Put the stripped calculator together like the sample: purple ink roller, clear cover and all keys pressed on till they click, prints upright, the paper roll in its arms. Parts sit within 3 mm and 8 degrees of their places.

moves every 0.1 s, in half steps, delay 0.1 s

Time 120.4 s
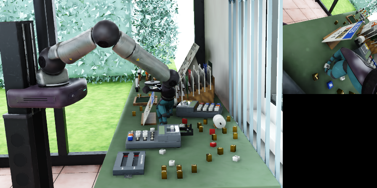C512 R518622649503599485477516596007t515528624i516556625m506544570r490540562l479539556e466515590

R492440480500550500500t501510497m500500497l500500498
R491444472500568500500t500506498i500497499m500500497r500501497l500500498
R491454468500576500500t500500501i499505503m500500507r500500506l500500505
R492472476500560500500r500500507
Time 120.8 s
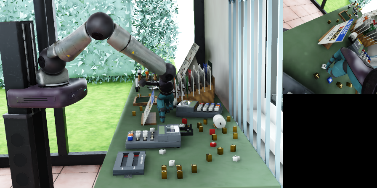C512 R518613646500599484502516599000t515537623i517548623m506544566r490541559l479540554e459505589

Rt500501501i500502502
Rt500503501i500499501l500500502
R498496498
Rt500504501
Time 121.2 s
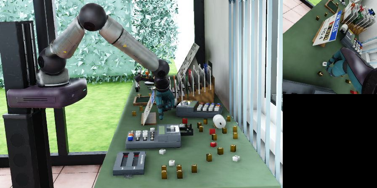C512 R517611644496599485522516596000t515537624i517552625m506544574r490540566l479539559e456501589

Rt500505500
R498500500t500503499i500496499
Rt500508497i501492497m500500498r500500499l501500499
Rt500505498i501494498m500500497r500500497l501500497
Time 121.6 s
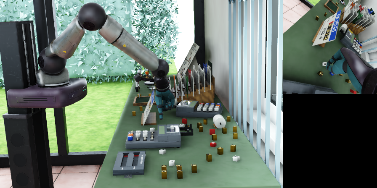C512 R517611644496599485522516596000t515540625i516552626m506544574r490540566l478539560e456501589

Rm500500497
R498498500t500504499i500499500
Rt500504499i500501500m500499500r500500501l500500501
Rm500500501
Rt501505498i501498499r500500501l500500501
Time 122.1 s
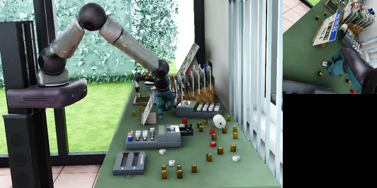C512 R517611644496599485522516596000t515539625i517550625m506543572r490540564l479539558e456501589

Rt500503499i500501500
Ri500501500
Rt500504499i500501500
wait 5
Rt500504499
hold
hold
hold
Rt500503499m500500501
hold
hold
Rt500504499
hold
Rm500500499
hold
hold
Rt500503499i500502500
hold
hold
Rt500504499i500501500
hold
R498494502500498500500t500502499i500504501
R498488502500492500500t500492500i499513502m500500501r500500501l500500501
R500488506500480500500t500482500i498524502m500500502
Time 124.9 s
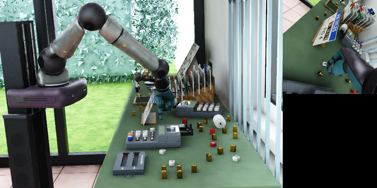C512 R517611644496599485522516596000t515538625i518549625m506544572r490540564l479539558e456501589

R502500510500464500500t500480500i498525500r500500502l500500501
R502514512500450500500t500486499r500500501
R502526514500444500500t500494499i499508498
R502532512500450500500t500499500i499502500
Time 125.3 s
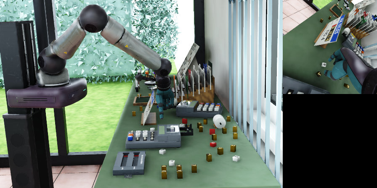C512 R517610645499599484507516598024t515519624i516574626m506544574r490540566l479539559e458503589

R502532510500464500500i499500500
R500526506500478498500
R498516502t500501500
Ri500499500
